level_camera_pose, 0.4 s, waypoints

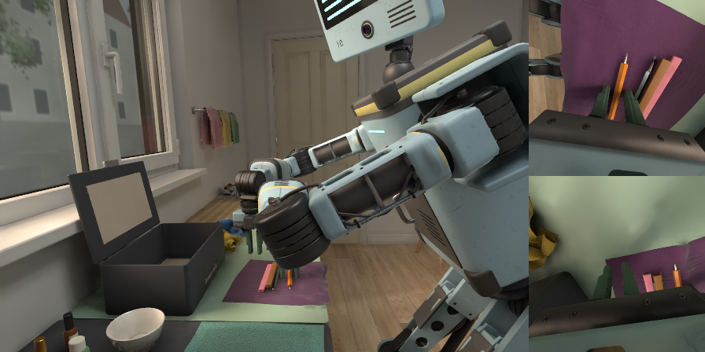R -47 351 919, 1 100 1, 97 0 -25, 18. L 48 373 794, 1 100 0, -100 1 9, 26. Base. Camera 389, -1 14 99, 100 5 0
R488588480501600501597500475018 L512593448501600500400501509026 B500500500

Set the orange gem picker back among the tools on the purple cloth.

L512593448501600500400501509000
